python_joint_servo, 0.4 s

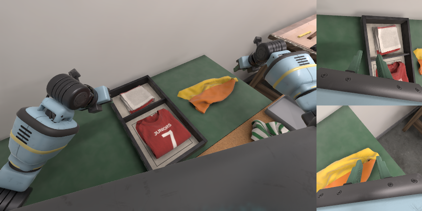R joints 57 51 -25 64 47 -63 3, 612 -589 920, 53 -16 -83, -15 -98 9, 36. L joints 54 18 -40 108 27 -95 49, 531 89 957, 49 -19 -85, -3 -98 20, 36. Torso joints 483. Base. Head -15 52. Camera 131 -20 1397, 59 -16 -79, -26 -97 0
right.servo_j([0.999, 0.889, -0.445, 1.122, 0.829, -1.106, 0.058])
right.gripper.move(0.036)
left.servo_j([0.947, 0.310, -0.702, 1.889, 0.478, -1.652, 0.864])
left.gripper.move(0.036)
torso.move(0.483)
base.move(0.000, 0.000, 0.000)
head.move(-0.262, 0.909)

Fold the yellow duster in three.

right.servo_j([0.976, 0.844, -0.482, 1.284, 0.819, -1.231, 0.132])
